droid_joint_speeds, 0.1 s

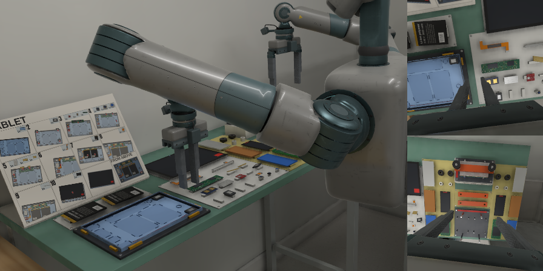R joints 120 72 -98 100 -77 108 44, 513 -511 201, 0 0 -100, -25 -97 0, 128. L joints 119 27 -122 118 -74 64 70, 514 115 48, 1 0 -100, -17 -99 0, 34. Torso joints 606. Base. Camera -238 1055 548, 57 -77 -29, -82 -57 -8

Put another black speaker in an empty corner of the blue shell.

[0.00, 0.00, 0.00, 0.00, 0.00, 0.00, 0.00, 0.00, 0.08, -0.30, 0.11, 0.43, -0.09, -0.17, 0.71, 0.73, -0.001, 0.000, 0.000, 0.00]
